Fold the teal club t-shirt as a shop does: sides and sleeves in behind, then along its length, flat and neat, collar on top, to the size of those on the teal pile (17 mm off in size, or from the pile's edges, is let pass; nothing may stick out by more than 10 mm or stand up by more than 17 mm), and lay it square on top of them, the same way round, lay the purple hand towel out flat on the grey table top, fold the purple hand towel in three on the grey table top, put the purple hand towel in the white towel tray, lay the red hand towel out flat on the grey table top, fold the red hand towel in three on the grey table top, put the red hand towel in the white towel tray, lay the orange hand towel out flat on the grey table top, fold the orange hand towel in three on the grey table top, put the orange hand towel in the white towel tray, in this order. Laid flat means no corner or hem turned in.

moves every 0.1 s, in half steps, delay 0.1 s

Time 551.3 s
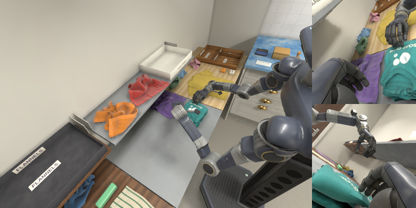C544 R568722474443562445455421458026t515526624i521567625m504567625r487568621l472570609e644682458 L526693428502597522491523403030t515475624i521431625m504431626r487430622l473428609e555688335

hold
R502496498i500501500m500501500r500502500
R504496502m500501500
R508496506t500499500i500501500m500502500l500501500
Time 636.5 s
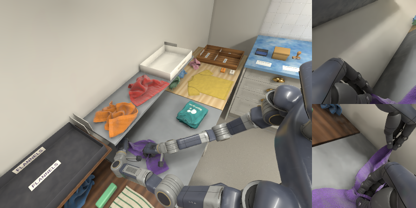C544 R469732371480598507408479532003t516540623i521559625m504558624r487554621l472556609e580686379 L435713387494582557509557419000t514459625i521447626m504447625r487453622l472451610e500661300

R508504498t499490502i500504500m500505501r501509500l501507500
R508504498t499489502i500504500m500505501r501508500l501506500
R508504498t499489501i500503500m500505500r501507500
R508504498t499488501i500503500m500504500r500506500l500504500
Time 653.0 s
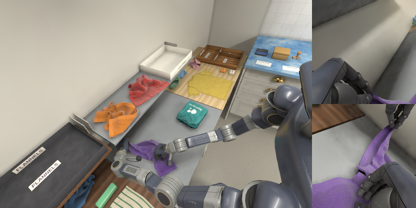C544 R487733367495600497408496539007t515534624i521556625m504557625r488557621l472559609e590691380 L435713387494582557509557419000t514459625i521447626m504447625r487453622l472451610e500661300

R520508492t501514495i499491497m500495498r500493500
R524506490
R526504488
R528504486
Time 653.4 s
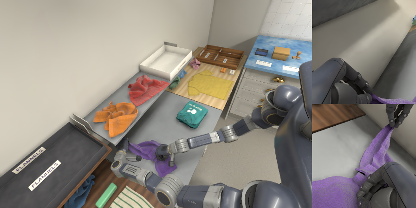C544 R491733365494600497408496540000t515543622i520552624m504553624r488550622l472552609e594693379 L435713388494582557509557419000t514459625i521447626m504447625r487453622l472451610e500661300

R528504486t501505499
R528504486t501503499i500496499
R528504486t501502499i500497499m500499500l500499500
R526504488t501501500r500499500
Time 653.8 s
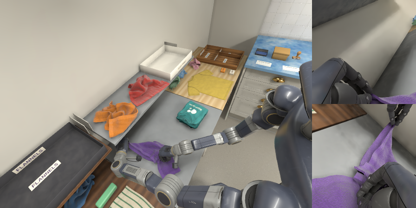C544 R496733363494600497408496539000t515543622i520552625m504553624r488550622l472552609e598694377 L435713388494582557509557419000t514459625i521447626m504447625r487453622l472451610e500661300

R522504492t500499500i500498499
R518504494t500499501
R514504496500502500500i500499500m500500501
R510498498502502504500t500498501i500501500m500501501r500502500l500502500
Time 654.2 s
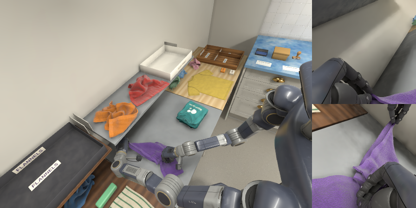C544 R499733361494600497408496540000t515541622i521552624m504553624r488550622l472551609e601695375 L435713387494582557509557419000t514459625i521447626m504447625r487453622l472451610e500661300

R508490502504500508500t500495501i500505501m500505501r500507500l499507500
R504480504506500510500t500493502i500507501m500506501r500508500l500510500
R500470506506500510500t500493502i500507501m500507501r500508500
R498468506506500510500t500494501i500505500m500505500r500507500l500507500
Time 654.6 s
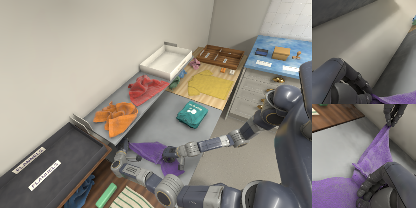C544 R499730362488599501409489540007t515536624i521558625m504558625r488557622l472559609e604696374 L435713388494582557509557419000t514459625i521447626m504447625r487453622l472451610e500661300

R496468508506500512500l500505500
R494472510508500514500t500496500i500504500m500504500r500505500l500505500
R490478516510502514500m500503500
R484480520510502516500t500495500i500505500m500504500r500505500l501504500
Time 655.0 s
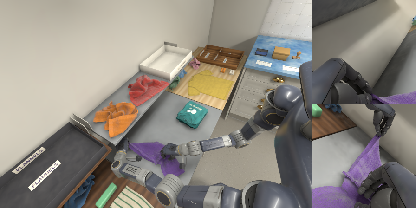C544 R498724364479598506410479539017t515531625i521563625m504563625r488563622l472566609e606697373 L435713388494582557509557419000t514459625i521447626m504447625r487453622l472451610e500661300

R480482524510500516500t500497500i500503500r500503500
R478484528510500516500t500495500i500505500m500505500r500505500l500505500e496498512
R476486530510502514500e494498514
R486492520506500508500
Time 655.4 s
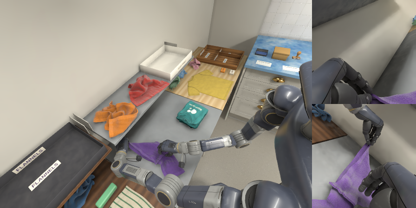C544 R492720370468594514414465537027t515526625i521568625m504568625r488569622l472570609e606697375 L435713388494582557509557419000t514459625i521447626m504447625r487453622l472451610e500661300

R496496504
hold
hold
R496506486502506504500
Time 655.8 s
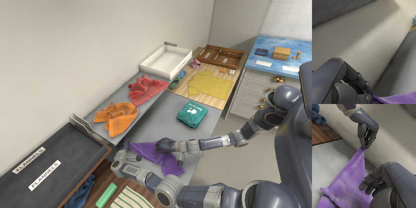C544 R490719372466593515415463537030t515525625i521570625m504570625r488570622l472572609e606697375 L435713387494582557509557419000t514459625i521447626m504447625r487453622l472451610e500661300

R490510472504510508500
R486512466504512508500
R486512468504512508500
R486510468504512508500
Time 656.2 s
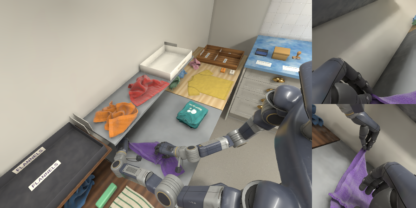C544 R487722366462590521420457543030t515525625i521570625m504570625r488570622l472572609e601696374 L435713387494582557509557419000t514459625i521447626m504447625r487453622l472451610e500661300

R488512468504510508500
R486510468504510508500
R488510470504510508500
R494506480504506506500
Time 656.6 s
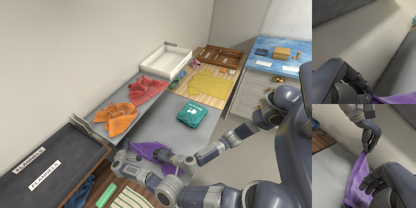C544 R484724359459587527427451547030t515525625i521570625m504570625r488570622l472572609e593694373 L435713388494582557509557419000t514459625i521447626m504447625r487453622l472451610e500661300

hold
hold
hold
hold
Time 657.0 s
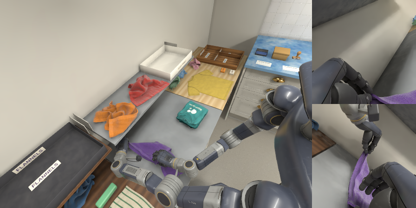C544 R483725358458586528428450547030t515525625i521570625m504570625r488570622l472572609e592693373 L435713388494582557509557419000t514459625i521447626m504447625r487453622l472451610e500661300

R498510496500508502500i500499500m500499500r500499500
R496522494502514504500l500499500
R494524492504514504500
R494520494504514504500t500501500
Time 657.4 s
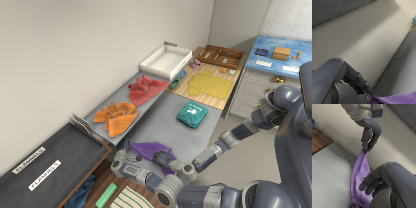C544 R482729357459585533434447553029t515524625i521569625m504569625r488569622l472571609e587692371 L435713387494582557509557419000t514459625i521447626m504447625r487453622l472451610e500661300

R494514496504516506500
R496510498504514504500t500502500i500499500r500499500
R498506500502508502500t500501500m500499500
R498502504t500501500l500499500
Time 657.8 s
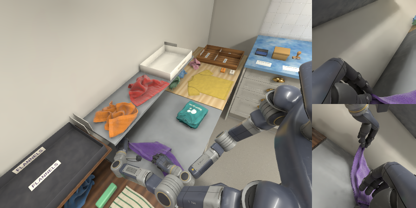C544 R481731357460583538440444557027t515526625i521568625m504569625r488568622l472571609e582689367 L435713387494582557509557419000t514459625i521447626m504447625r487453622l472451610e500661300

R496500506
R496500506i500499500m500499500
R496500506
R496500508t500501500r500499500l500499500
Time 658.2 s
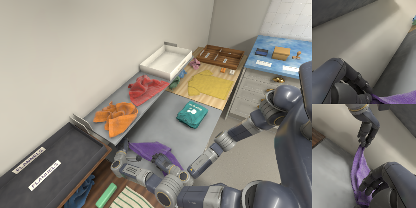C544 R480732358460583538440444557026t515526625i521567625m504567625r488568622l472570609e581689367 L435713387494582557509557419000t514459625i521447626m504447625r487453622l472451610e500661300

R494500510
R494500512t500502500i500499500r500496500l500496500
R496498512t500501500m500499500r500499500l501499500
R496498514
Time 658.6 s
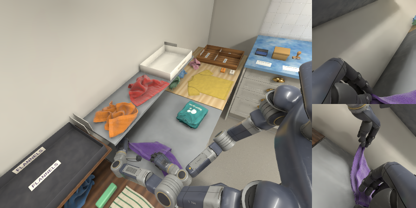C544 R478732360460583538440444557024t515528625i521566625m504567625r488565622l472567609e580689368 L435713387494582557509557419000t514459625i521447626m504447625r487453622l472451610e500661300

hold
Rl500501500
hold
hold
R502498504496496496500
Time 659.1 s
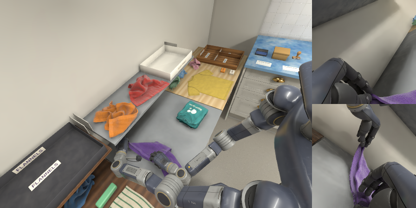C544 R477732361460583538440444557023t515528625i521566625m504566625r488566622l473569609e580688368 L435713387494582557509557419000t514459625i521447626m504447625r487453622l472451610e500661300

R502494508492492492500i500499500m500499500r500499500l500499500
R504492508492492490500
R504492506492492490500
hold
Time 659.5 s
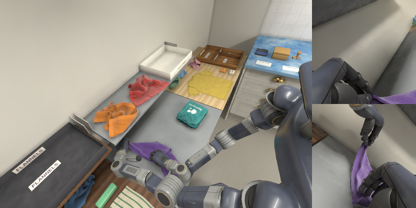C544 R478731363464588531433452556022t515528625i521565625m504565625r488566622l473568609e583690371 L435713388494582557509557419000t514459625i521447626m504447625r487453622l472451610e500661300

R502498500498498500500
hold
Rt500504499i500499500m500499500r500494500l500494500
Rt501508498i500496499m500498499
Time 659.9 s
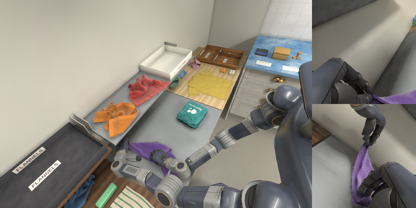C544 R477731363464588530432453556021t515528624i521565625m504565625r488564622l473567609e583690371 L435713387494582557509557419000t514459625i521447626m504447625r487453622l472451610e500661300

Rt500502500i500499500m500499500
R504500500t500506499i500497500m500499500l500498500
Rt499497501i500501501m500501501
R506500498t500504499i500497499m500499500r500499500l500498500
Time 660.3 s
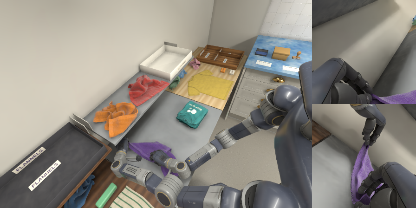C544 R478731362464588530432453556014t515534624i521562625m504564625r488560622l473562609e584690371 L435713387494582557509557419000t514459625i521447626m504447625r487453622l472451610e500661300

Rt500500501i500497500m500497500r499500500l500500499
R504500498t500501500i500498500m500499500r500498500l500498500
R504500500t500505498i500497499m500498499r500498500
R504500500t500501500i500499500m500498500
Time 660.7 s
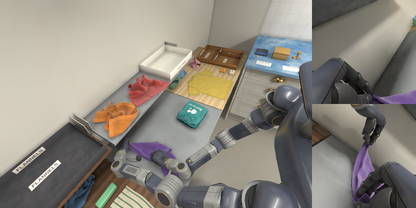C544 R478731362464588530432453556010t515535624i521559625m504562625r487558622l472560609e584690371 L435713387494582557509557419000t514459625i521447626m504447625r487453622l472451610e500661300

Rt500504499i500498499r500498500l500498500
R504498498t501509498i500495499m500497500
Rt501514495i500492497m500497498
Ri500494498m500497498r500499500l500499500
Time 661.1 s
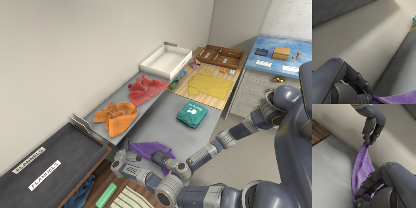C544 R479732362464588530432453556000t515542622i521556624m504559625r487556622l472558609e584690371 L435713387494582557509557419000t514459625i521447626m504447625r487453622l472451610e500661300

Rt501509497i500494498m500497499r500498500l500499500
Rm500498500
Rl500499500
Rt501506498i499495499r500499500l500499500
Rm500497499l500499500
Rt501507497r500499500l500499500
Ri500494498m500496499r500499500l500498500
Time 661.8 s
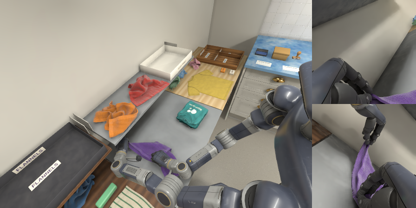C544 R479732362464588530432453556000t515546621i520554624m504558624r487553622l472556609e584690371 L435713387494582557509557419000t514459625i521447626m504447625r487453622l472451610e500661300

R502496502500496498500
R504492504498492498500
R506486508498492498500t502508497m501497499r500499500
R506478510498492498500
